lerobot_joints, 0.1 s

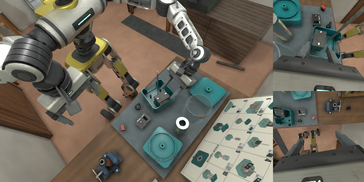R joints -21 130 37 108 -52 87 -142, 374 -279 325, 0 0 -100, 0 -100 0, 110. L joints 81 16 -93 53 -51 74 -87, 518 2 99, -27 -62 -74, -92 40 0, 56. Torso joints 400. Base. Camera 648 -292 707, -37 32 -87, 81 57 -14
{"right_j1.pos": -20.8, "right_j2.pos": 129.9, "right_j3.pos": 37.3, "right_j4.pos": 108.5, "right_j5.pos": -51.9, "right_j6.pos": 87.4, "right_j7.pos": -142.2, "right_grip.pos": 100, "left_j1.pos": 80.6, "left_j2.pos": 16.3, "left_j3.pos": -93.1, "left_j4.pos": 53.1, "left_j5.pos": -50.8, "left_j6.pos": 73.6, "left_j7.pos": -86.5, "left_grip.pos": 51, "t1.pos": 399.5, "forward.pos": 0.0, "left.pos": 0.0, "turn_left.pos": 0.0}

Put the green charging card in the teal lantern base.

{"right_j1.pos": -20.8, "right_j2.pos": 130.0, "right_j3.pos": 37.3, "right_j4.pos": 108.5, "right_j5.pos": -51.8, "right_j6.pos": 87.4, "right_j7.pos": -142.2, "right_grip.pos": 100, "left_j1.pos": 81.7, "left_j2.pos": 20.0, "left_j3.pos": -92.5, "left_j4.pos": 56.0, "left_j5.pos": -50.7, "left_j6.pos": 74.0, "left_j7.pos": -85.9, "left_grip.pos": 39, "t1.pos": 399.5, "forward.pos": -0.2, "left.pos": 0.0, "turn_left.pos": 0.0}
